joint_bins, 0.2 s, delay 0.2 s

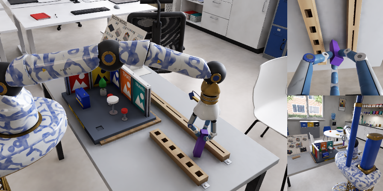R joints 27 71 -14 35 14 75 0, 620 -334 113, 0 0 -100, 82 -57 0, 21, tips 0 -16 144, 18 7 145, -18 8 145. Torso joints 575. Base. Camera 42 -822 735, 46 71 -54, 85 -53 2

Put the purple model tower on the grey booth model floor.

121 102 128 168 125 115 121 10 128 128 128 128 128 127 129 128 128 128 128 128 128
